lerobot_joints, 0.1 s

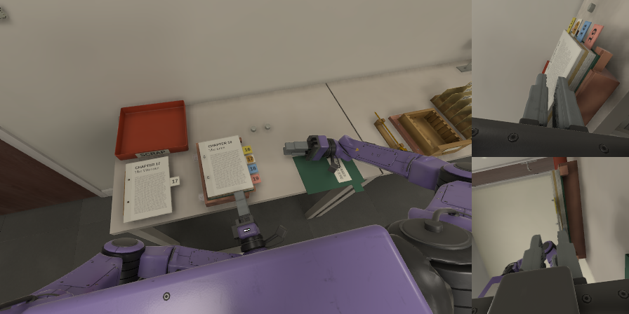R joints 39 66 99 76 30 -87 -18, 451 -272 70, 19 98 1, 1 1 -100, 20. L joints 28 5 71 98 -118 141 -36, 315 -71 78, 100 3 0, 0 -21 -98, 13. Torso joints 735. Base. Head -12 60. Camera 115 -15 684, 48 -10 -87, -21 -98 0
{"right_j1.pos": 39.4, "right_j2.pos": 66.5, "right_j3.pos": 98.8, "right_j4.pos": 75.9, "right_j5.pos": 30.0, "right_j6.pos": -87.3, "right_j7.pos": -18.5, "right_grip.pos": 21, "left_j1.pos": 28.1, "left_j2.pos": 4.6, "left_j3.pos": 71.0, "left_j4.pos": 97.5, "left_j5.pos": -117.6, "left_j6.pos": 141.4, "left_j7.pos": -36.2, "left_grip.pos": 13, "t1.pos": 735.4, "forward.pos": 0.0, "left.pos": 0.0, "turn_left.pos": 0.0, "pan.pos": -12.2, "tilt.pos": 60.3}

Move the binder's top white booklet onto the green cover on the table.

{"right_j1.pos": 47.1, "right_j2.pos": 52.4, "right_j3.pos": 96.6, "right_j4.pos": 63.8, "right_j5.pos": 23.9, "right_j6.pos": -94.3, "right_j7.pos": -8.6, "right_grip.pos": 21, "left_j1.pos": 28.1, "left_j2.pos": 4.6, "left_j3.pos": 71.0, "left_j4.pos": 97.5, "left_j5.pos": -117.8, "left_j6.pos": 141.4, "left_j7.pos": -36.3, "left_grip.pos": 13, "t1.pos": 735.5, "forward.pos": 0.0, "left.pos": 0.0, "turn_left.pos": 0.0, "pan.pos": -12.2, "tilt.pos": 60.3}
